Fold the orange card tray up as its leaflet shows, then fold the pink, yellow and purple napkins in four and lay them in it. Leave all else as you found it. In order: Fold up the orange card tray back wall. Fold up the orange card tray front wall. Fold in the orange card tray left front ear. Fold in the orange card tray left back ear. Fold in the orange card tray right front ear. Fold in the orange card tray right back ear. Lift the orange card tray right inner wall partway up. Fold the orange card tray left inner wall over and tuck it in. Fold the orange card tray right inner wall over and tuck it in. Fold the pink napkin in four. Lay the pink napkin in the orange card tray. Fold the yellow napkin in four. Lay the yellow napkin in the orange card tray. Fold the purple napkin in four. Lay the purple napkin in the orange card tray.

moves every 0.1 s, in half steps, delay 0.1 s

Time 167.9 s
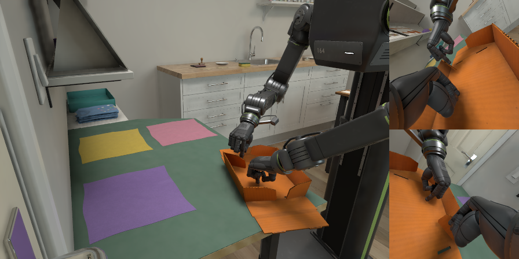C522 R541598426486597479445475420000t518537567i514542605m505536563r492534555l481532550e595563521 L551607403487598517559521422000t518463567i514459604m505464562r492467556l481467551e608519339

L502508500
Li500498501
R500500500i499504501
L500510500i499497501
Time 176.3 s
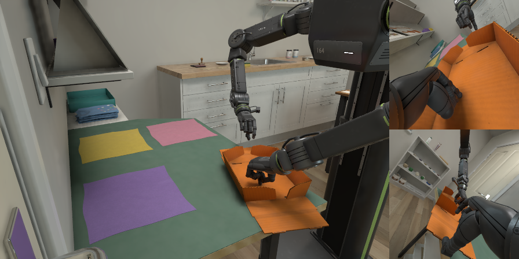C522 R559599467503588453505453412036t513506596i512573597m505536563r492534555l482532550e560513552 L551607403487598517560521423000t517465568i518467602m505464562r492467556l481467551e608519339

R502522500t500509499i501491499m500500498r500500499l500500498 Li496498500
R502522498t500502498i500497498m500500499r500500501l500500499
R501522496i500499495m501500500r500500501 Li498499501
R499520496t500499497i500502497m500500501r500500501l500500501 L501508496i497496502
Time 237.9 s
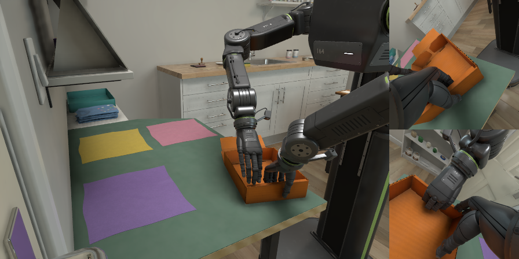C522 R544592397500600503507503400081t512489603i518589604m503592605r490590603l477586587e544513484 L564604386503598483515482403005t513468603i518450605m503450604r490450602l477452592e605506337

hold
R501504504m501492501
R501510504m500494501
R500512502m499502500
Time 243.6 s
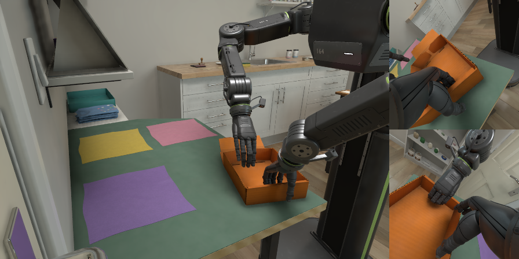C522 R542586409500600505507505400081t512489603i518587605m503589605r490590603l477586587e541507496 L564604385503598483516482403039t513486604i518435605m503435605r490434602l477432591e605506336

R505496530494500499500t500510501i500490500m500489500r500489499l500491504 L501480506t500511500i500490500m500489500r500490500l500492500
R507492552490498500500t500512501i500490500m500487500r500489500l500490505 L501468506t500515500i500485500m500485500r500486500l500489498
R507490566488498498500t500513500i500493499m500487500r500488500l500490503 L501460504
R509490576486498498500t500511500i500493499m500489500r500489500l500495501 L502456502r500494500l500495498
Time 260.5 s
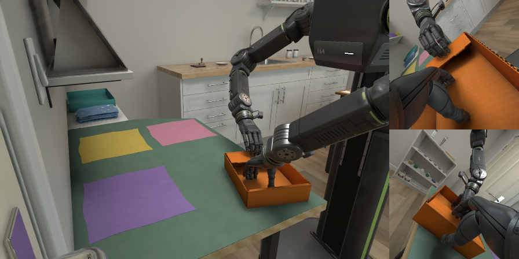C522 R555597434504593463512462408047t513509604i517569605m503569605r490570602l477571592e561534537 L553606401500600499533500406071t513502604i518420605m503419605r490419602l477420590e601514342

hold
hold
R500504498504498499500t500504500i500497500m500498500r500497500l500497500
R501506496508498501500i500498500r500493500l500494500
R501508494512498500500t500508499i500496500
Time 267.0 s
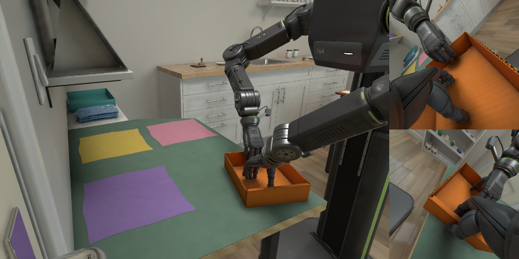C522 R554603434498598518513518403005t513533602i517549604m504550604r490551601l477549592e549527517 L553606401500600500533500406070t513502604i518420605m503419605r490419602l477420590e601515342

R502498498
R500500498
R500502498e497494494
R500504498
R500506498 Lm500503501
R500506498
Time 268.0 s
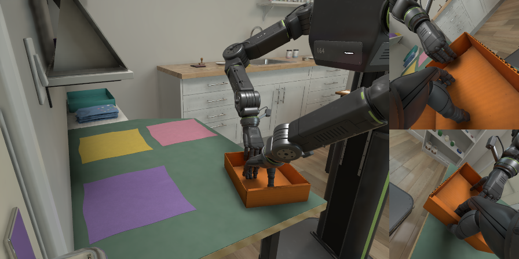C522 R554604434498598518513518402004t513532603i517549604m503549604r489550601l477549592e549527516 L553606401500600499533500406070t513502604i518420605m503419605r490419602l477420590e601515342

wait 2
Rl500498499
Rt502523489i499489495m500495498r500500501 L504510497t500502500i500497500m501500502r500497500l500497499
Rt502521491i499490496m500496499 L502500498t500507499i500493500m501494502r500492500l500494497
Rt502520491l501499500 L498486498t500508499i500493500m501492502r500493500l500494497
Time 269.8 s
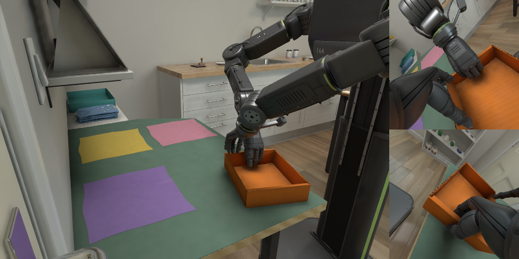C522 R554604434498598518513518402005t514531603i518548604m504549604r489549601l478547592e549527516 L540591415503600495526494404081t513511603i518414605m503410605r490410602l477414587e588505350

hold
L500500510
hold
hold
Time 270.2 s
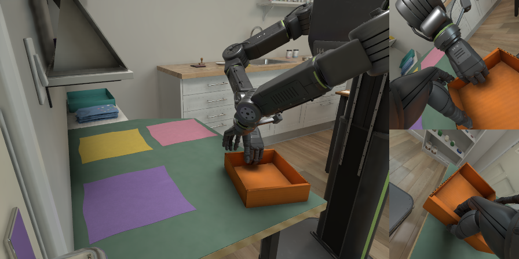C522 R554604434498598518513518402005t514531603i518548604m504549604r489549601l478547592e549527516 L539590418502600495526494404081t513511603i518413605m503410605r490410602l477414587e585505353

hold
hold
hold
hold
hold
hold
hold
hold
Rt501519492i499493497l499500500
hold
hold
hold
hold
hold
hold
hold
hold
hold
hold
hold
hold
hold
Rr501498499l501499500
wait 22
Rt501518492i500494498m500498499l500499499
hold
hold
hold
hold
hold
hold
hold
hold
hold
hold
hold
hold
hold
hold
hold
hold
hold
hold
hold
hold
Rt502518492i499494498m500499500l501499500
hold
hold
hold
hold
hold
hold
hold
hold
hold
hold
hold
hold
hold
hold
hold
hold
hold
hold
hold
Rt502518493l499499499
hold
hold
hold
hold
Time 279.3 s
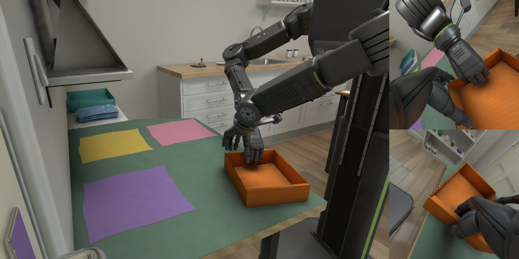C522 R554604434498598518513518402005t513531603i517548604m503550605r490549601l478548591e549527516 L539590418502600495526494404081t513511603i518412605m503410605r490410602l476413586e585505353

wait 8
Rm500498500l501500500
hold
hold
hold
hold
hold
hold
hold
L502502500
L500506500
L500508500
L500508500
L502508500
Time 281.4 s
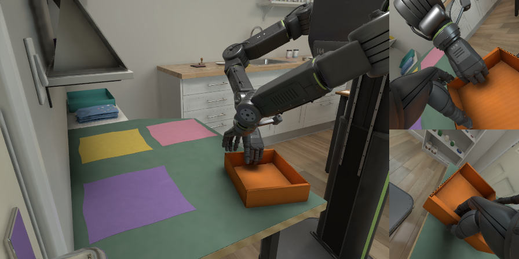C522 R554604434498598518513518402005t513531603i517548604m503550605r490549601l478548591e549527516 L539591418502600495526494404081t513511603i518412605m503410605r490410602l476413586e585506353

L502508500
L502508500
L502510500
L502512500
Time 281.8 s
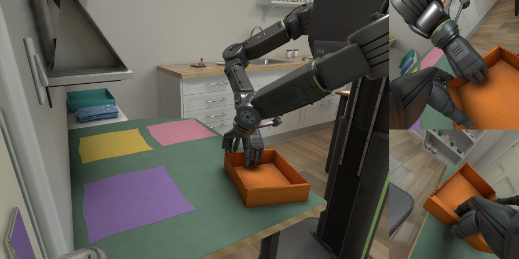C522 R554604434498598518513518402005t513531603i517548604m503550605r490549601l478548591e549527516 L539592418502600495526495404081t513511603i518412605m503410605r490410602l476413586e585507353

L502514500
L502516500m501500501
Ri500495498m500497498r500497499l499501501 L502518500
R500500500 L502500500498500498500m501500502
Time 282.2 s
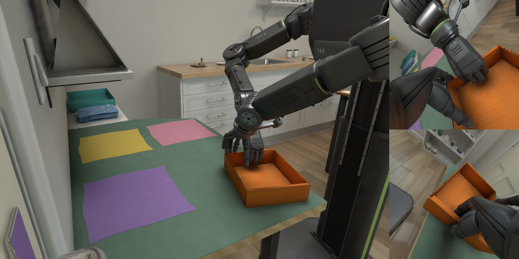C522 R554604434498598518513518402005t513531603i517548604m503550605r490549601l478548591e549527516 L539593419501600496526496404081t513511603i518412605m503410604r490410602l476413586e585508353

hold
hold
Rm500497499l500499500
L502502500
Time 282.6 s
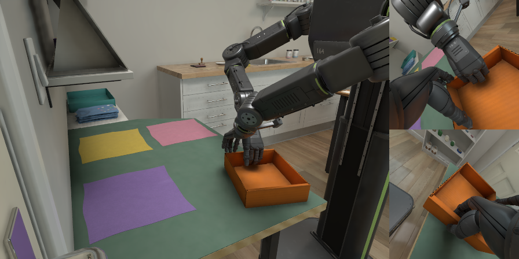C522 R554604434498598518513518403005t514532603i518549604m503550604r490549601l477549592e549527516 L539593418501600497526497404081t513511603i518412605m504411606r490410602l476413586e585507353

Rt501517493l500498500
hold
hold
Rl501500500
hold
hold
Rl500499499
hold
hold
hold
Lm499500499
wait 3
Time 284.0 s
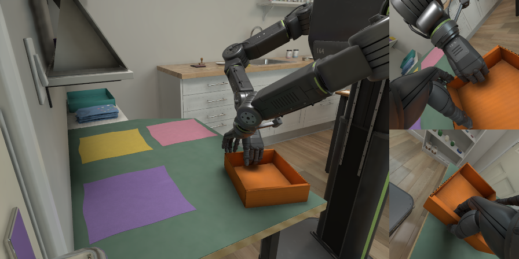C522 R554604434498598518513518403005t513532603i518549604m503550605r490549601l477548591e549527516 L539593418502600496526496404081t513511603i518412605m503410605r490410602l476413586e585507353

hold
Lm500500501
Rl501499500
Ri499494499
hold
hold
Ri500494498
hold
Rl500499500
hold
Lm500501501
hold
hold
hold
hold
hold
hold
hold
hold
hold
hold
Lm499500500
hold
hold
hold
hold
hold
hold
hold
hold
hold
hold
hold
hold
Lm500501500
hold
hold
hold
hold
hold
hold
hold
hold
hold
hold
Lm500501501
hold
hold
hold
hold
hold
Rt500516493
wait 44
Rt501516494i500493498l499499499
hold
hold
Rt501518493i499491497m500495499l500499500
Lm500500499
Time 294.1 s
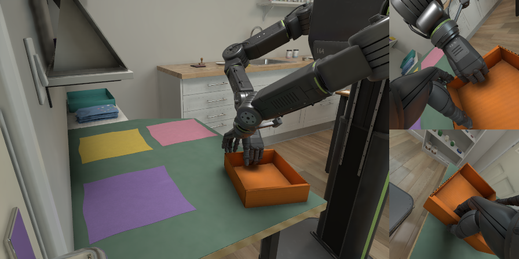C522 R554604434498598518513518402005t513531604i518549605m503550605r490549601l476547591e549527516 L539593418501600496526496404081t513511603i518412605m503410605r490410602l476413586e585507353

Lm500501499
Lm500501500
hold
Rl501498500
Lm500501501
hold
hold
hold
hold
hold
Lm500502501
hold
hold
hold
hold
hold
hold
hold
hold
hold
Rm501495498l501498499
hold
Lm500502501
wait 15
Lm500502500
hold
hold
hold
hold
hold
hold
hold
hold
hold
Lm500502501
Rm500494497r500498499l502499500
hold
hold
hold
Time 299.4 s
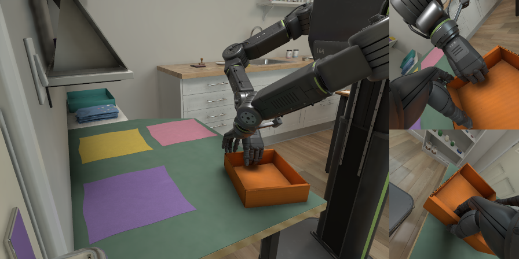C522 R554604433498598518513518403005t513531604i518548605m503549605r490549601l478547592e549527516 L539593418501600496526496404081t513511603i518412605m503410605r490410602l476413586e585507353

hold
hold
hold
hold
Rl500499499
hold
Lm501503501
hold
hold
hold
Rt502519492l499500500
hold
hold
Lm500502501
hold
hold
hold
hold
Rl501499500
hold
hold
hold
hold
hold
hold
Lm500503500
hold
hold
hold
hold
hold
hold
Lm500502501
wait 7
Rr500499500l499499500
hold
hold
hold
hold
hold
Rr500498499l500498499
hold
hold
hold
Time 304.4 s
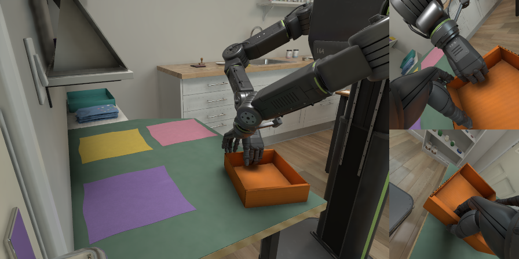C522 R554604433498598518513518403005t513531604i518548605m503549605r489549601l476546591e549527516 L539593418501600496526496404081t513511603i518412605m503410605r490410602l476413586e585507353

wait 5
Rt501519492l501499500
hold
hold
L503478495496500499500t500493502i500502501m500504501r500502500l500502501
L503456491t500487501i500508500m500508500r500508500l500506503
L504436487t500484501i500512500m500511499r500512500l500510505
L503434483502500500500t500488500i500511500m500511500r500512500l500511504
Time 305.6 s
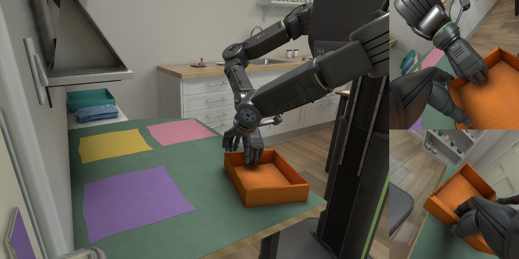C522 R554604433498598518513518403005t513531604i518548605m503549605r489549601l477547592e549527516 L539590418502600495526494404078t513505605i518415606m503414606r490413602l477416588e585504352

L501444480513494506500t500496500i500510500m500512500r500512500l500505502
R498502502 L496458476526486512500t500496500i500506500m500505500r500505500l500504501
R497502505500500500500 L494468475535480516500i500504500m500505500r500505500l500502500
R493502507500498500500 L492472475538476518500t500494500i500501500m500499500r500503500
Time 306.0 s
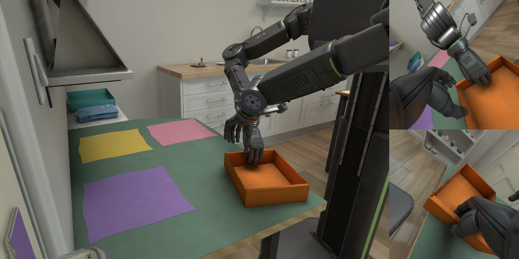C522 R554604434498598518513518402005t513531604i518548605m503549605r489549601l477547592e549527516 L539580415499600501529501404053t513494605i518429605m503428605r490427602l477426592e590500346

R491502510 L492474475536474518500t500487499i500504500m500503500
R490502512500496502500 L492476475534474519500t500498500i500502500m500501500
R488502512 L490476477530472519500t500503500i500499500m500502500
R486502515500496500500 L492478477528470520500i500498500
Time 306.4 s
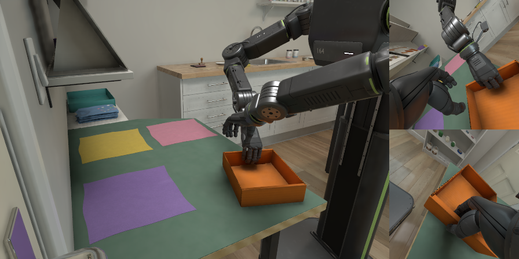C522 R553604434498598517515518403005t513531604i518549605m503549605r489549601l477546592e548526517 L536575411487597521541525412041t513485604i518432605m503429605r490430602l477428592e602507339

R484502515500496500500 L492478479527468518500
R483502517500494500500 L494480479525468518500
R481502517500494500500 L495482481523468516500
R479502520500492500500 L495484481521466515500
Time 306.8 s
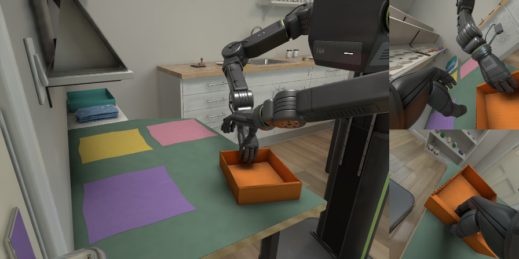C522 R550604437497598517517517403005t513531604i517549605m503549605r489549601l477546592e548525518 L534571407472590533552543426048t513491605i518430605m503430605r490430602l477428592e612513335

R477502522500492500500 L497486484518466511500
R475502522500492500500i499490496r501499500 L497488484516466509500
R473502523500492500500 L498488486513466508500
R473502523500492500500 L498490486512466508500
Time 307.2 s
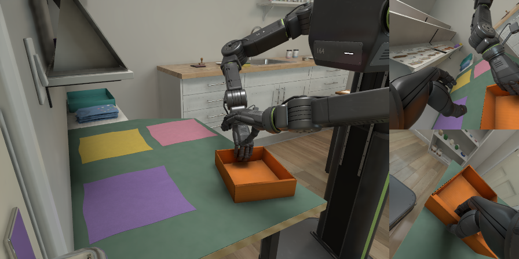C522 R546604440496599517522517404005t513532604i517549605m503549605r490549601l477546592e548523520 L533568404459584536562555443048t513491605i518430605m503430605r490430602l477428592e620517333

R474502525500492502500 L498492488511466506500
R474502525502492502500 L498494488511466502500
R474502525502492500500 L498496488508466499500
R473502523500492500500 L500498488506466497500
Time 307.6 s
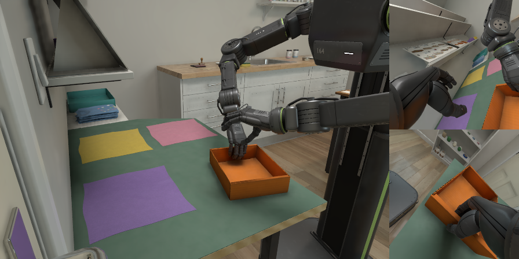C522 R542604443495598517526517405005t513532604i517549605m503549605r490548601l477546591e548522522 L532567401449580532570560461048t513491605i518430605m503430605r490430602l477428592e622517333

R473502523500492500500 L500500488503466495500
R475502522500492500500 L500502490503468493500
R475502522500492500500 L500504490500468490500
R477502520500492502500e498494502 L500504490500470488500e478492504
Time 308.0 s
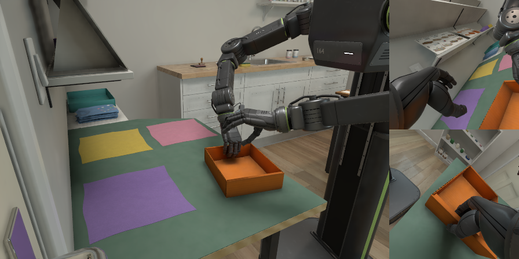C522 R537604447495598517531517406005t513532604i517549605m503549605r490548601l477546591e548522523 L531567399446580524577559478048t513491605i518430605m503430605r490430602l477428592e621516333

R479502520500494502500 L503506491500470486500e474490504
R481502519500494500500 L503508491497472484500e475492506
R481502517502494500500 L503510491497474480500
R483502517 L503510491496474478500
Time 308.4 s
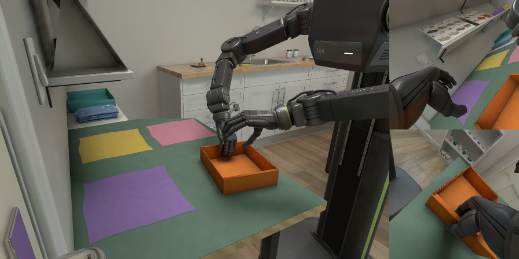C522 R533604450494599516534517408005t513532604i517549605m503549605r490548601l477546591e548521524 L531568396449584515585553492048t513491605i518430605m503430605r490430602l477428592e618515333

R486502515500496500500 L503512491496476476500
R488502512500496500500 L503514491494476475500
R490502510500496500500 L503514493493478473500
R491502510 L505516493493480471500
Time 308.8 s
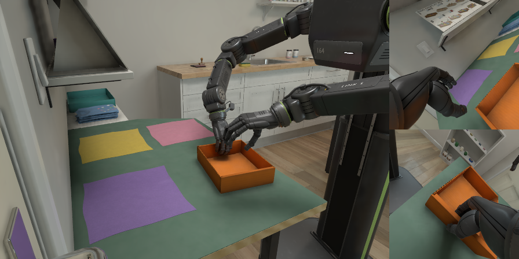C522 R530604452494598516537517409005t513532604i517549605m503549605r490548601l477546591e548521525 L532570394459591506591541504048t513491605i518430605m503430605r490430602l477428592e613514335

R495502507500498502500t500518493i501489496m500493497 L503516491495482468500
L503516491495484468500
R499502504 L501510496496488476500
hold
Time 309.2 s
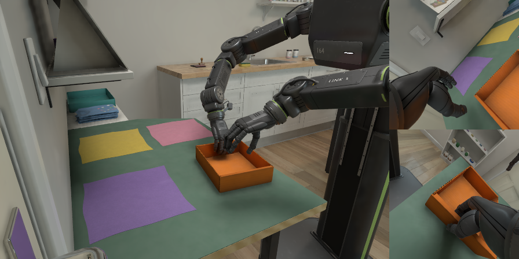C522 R529604453493598516538518409005t514532604i518549605m503549605r490548601l477546591e548521525 L533574392476597499596524514048t513491605i518430605m503430605r490430602l477428592e608513337

hold
L502498500
hold
hold
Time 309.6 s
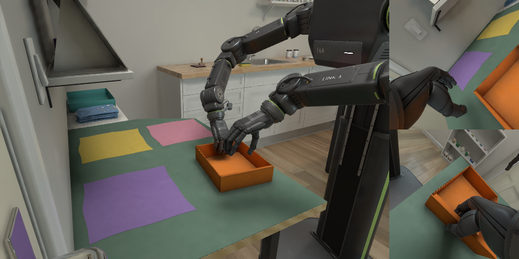C522 R529604453493598516538518409005t514532604i519549605m503549605r490548601l477546591e548521525 L533574392481598497597519517048t513491605i518430605m503430605r490430602l477428592e606512338

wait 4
L501498504
hold
hold
hold
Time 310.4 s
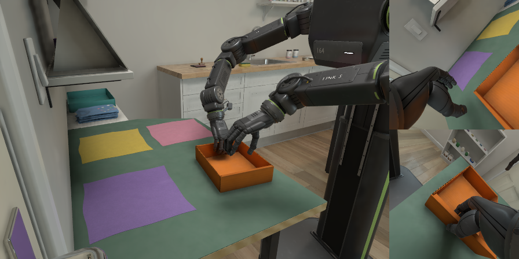C522 R529604453493598516538518409005t514532604i519549605m503549605r490548601l477546591e548521525 L533574392481598497597519517048t513491605i518430605m503430605r490430602l477428592e606512338

hold
R502498502
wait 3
Rt499511496i499493498m501496498r499500500
Rt500502500i500499500m500499500r499500500
Rt500499500i500501500m500501500r500501500l500501500
Rt500499500i500502500m500502500r501502500l500502500
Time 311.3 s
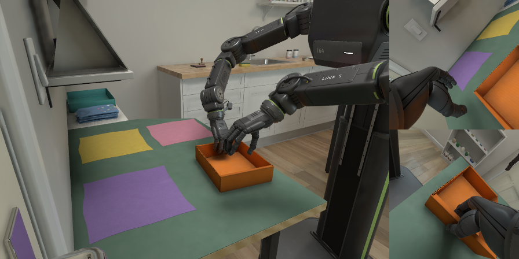C522 R529604453493598516538518409007t514530604i518550605m503549605r489548601l477546591e548520525 L533574392481598497597519517048t513491605i518430605m503430605r490430602l477428592e606512338

Rt500498500i500502500m500502500r501503500l500503500
Rt500498500i500502500m500503500r500503500l500503500
Rt500492500i500507500m500507500r500508500l500510500
Rt499487500i500513500m500512500r500512501l500513501
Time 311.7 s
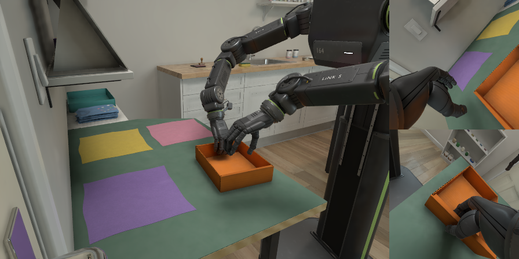C522 R529604453493598516538518409012t514528605i518553605m503552605r490552601l477549591e548520525 L533574392481598497597519517048t513491605i518430605m503430605r490430602l477428592e606512338

Rt499483500i500517500m500512500r500516501l499518501
Rt499486500i499512500m500513500r499513501l500513500
Rm501508500r499508500l500509499
R500500500l500506499
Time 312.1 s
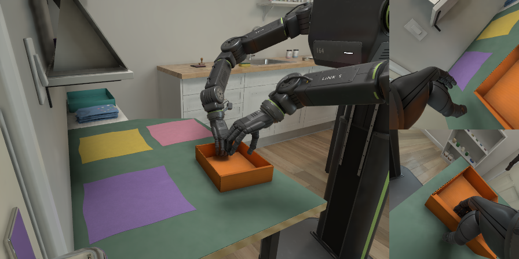C522 R529604453493598516538518409044t512511605i518569605m503567606r490568603l477567592e548520525 L533574392481598497597519517048t513491605i518430605m503430605r490430602l477428592e606512338

hold
hold
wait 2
R502494502
R502482502
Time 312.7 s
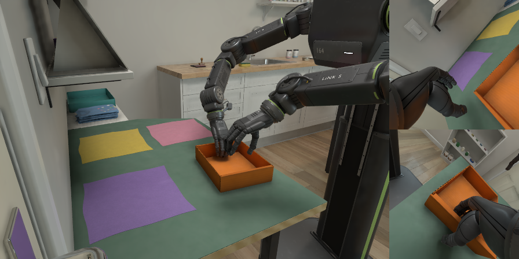C522 R529604453493598516538518409048t512509605i517570605m504570605r489570602l477572592e548521525 L533574392481598497597519517048t513491605i518430605m503430605r490430602l477428592e606512338

R503464504
R503442504
R502428502500502498500
R498422502498506498500
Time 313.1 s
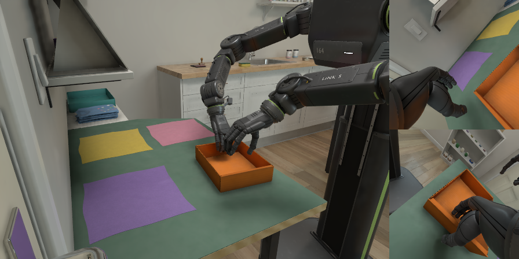C522 R529597453493598516538518409048t512509605i517570605m504570605r489570602l477572592e547518527 L533574392481598497597519517048t513491605i518430605m503430605r490430602l477428592e606512338

R493424505491514497500
R487432508485526496500e507472541
R482438511481534495500e512474547
R480444512479540493500
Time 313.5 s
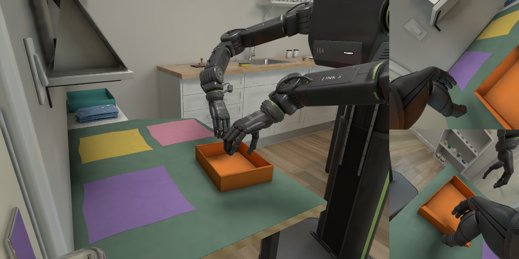C522 R527585454495599511529512405048t512509605i517570605m504570605r489570602l477572592e548512533 L533574392481598497597519517048t513491605i518430605m503430605r490430602l477428592e606513338

R482450511481540493500
R484464511483542497500
R487476508488544500500 L502500500
R489486508490546502500
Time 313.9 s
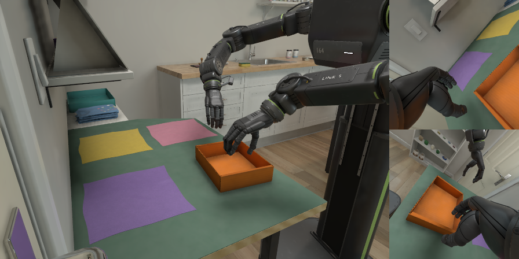C522 R524577456500600501505501400048t512509605i517570605m504570605r489570602l477572592e551509541 L533574392481598497597519517048t513491605i518430605m503430605r490430602l477428592e606512338

R491492508492546503500
R493496507493546505500
R493498507493546505500
R493498505492546503500
